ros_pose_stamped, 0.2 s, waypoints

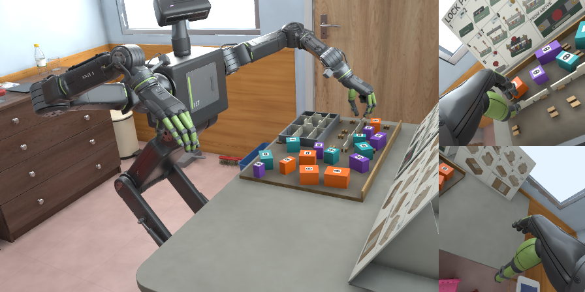R 377 -441 251, 0 0 -100, 100 0 0, 96, tips 15 -12 123, 21 106 124, 4 106 125, -13 107 122, -28 104 102. L 547 328 76, 6 1 -100, -99 -11 -6, 16, tips 15 -32 125, 24 -62 125, 6 -62 125, -10 -40 66, -22 -39 59. Camera 1075 -1122 658, -58 70 -41, 79 60 -10
right_pose: {position: {x: 0.3770, y: -0.4412, z: 0.2513}, orientation: {x: -0.707, y: -0.708, z: 0.000, w: 0.001}}
right_gripper: {position: 0.0960}
right_thumb: {thumb_x: 0.0149, thumb_y: -0.0120, thumb_z: 0.1231}
right_index: {index_x: 0.0211, index_y: 0.1056, index_z: 0.1242}
right_middle: {middle_x: 0.0039, middle_y: 0.1063, middle_z: 0.1253}
right_ring: {ring_x: -0.0125, ring_y: 0.1067, ring_z: 0.1216}
right_little: {little_x: -0.0282, little_y: 0.1044, little_z: 0.1022}
left_pose: {position: {x: 0.5468, y: 0.3283, z: 0.0763}, orientation: {x: -0.744, y: 0.667, z: -0.021, w: 0.022}}
left_gripper: {position: 0.0156}
left_thumb: {thumb_x: 0.0151, thumb_y: -0.0316, thumb_z: 0.1247}
left_index: {index_x: 0.0238, index_y: -0.0622, index_z: 0.1254}
left_middle: {middle_x: 0.0061, middle_y: -0.0622, middle_z: 0.1254}
left_ring: {ring_x: -0.0096, ring_y: -0.0402, ring_z: 0.0660}
left_little: {little_x: -0.0216, little_y: -0.0393, little_z: 0.0593}

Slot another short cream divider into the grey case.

right_pose: {position: {x: 0.3772, y: -0.4412, z: 0.2512}, orientation: {x: -0.707, y: -0.708, z: -0.001, w: 0.001}}
left_pose: {position: {x: 0.5461, y: 0.3279, z: 0.0626}, orientation: {x: -0.744, y: 0.668, z: -0.020, w: 0.022}}
left_gripper: {position: 0.0135}
left_thumb: {thumb_x: 0.0151, thumb_y: -0.0325, thumb_z: 0.1247}
left_index: {index_x: 0.0238, index_y: -0.0617, index_z: 0.1254}
left_middle: {middle_x: 0.0061, middle_y: -0.0618, middle_z: 0.1254}
left_ring: {ring_x: -0.0097, ring_y: -0.0402, ring_z: 0.0661}
left_little: {little_x: -0.0215, little_y: -0.0393, little_z: 0.0590}
